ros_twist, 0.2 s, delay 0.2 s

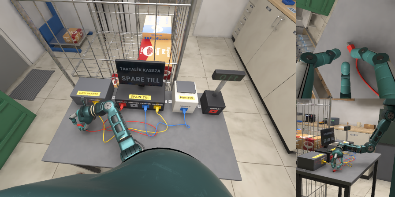R 282 485 46, -30 59 -75, 22 -72 -66, 23, tips 0 -20 152, 17 10 152, -17 10 152. Base. Head 17 54. Camera 99 21 724, 56 17 -81, 29 -96 0

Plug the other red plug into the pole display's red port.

twist: {linear: {x: -0.001, y: 0.004, z: -0.044}, angular: {x: 0.00, y: 0.00, z: 0.00}}
gripper: {position: 0.021}
thumb: {thumb_x: 0.000, thumb_y: 0.011, thumb_z: 0.001}
index: {index_x: -0.012, index_y: -0.005, index_z: -0.001}
middle: {middle_x: 0.012, middle_y: -0.005, middle_z: -0.001}
cmd_vel: {linear: {x: 0.000, y: 0.000}, angular: {z: 0.00}}
head: {pan: 0.00, tilt: 0.00}
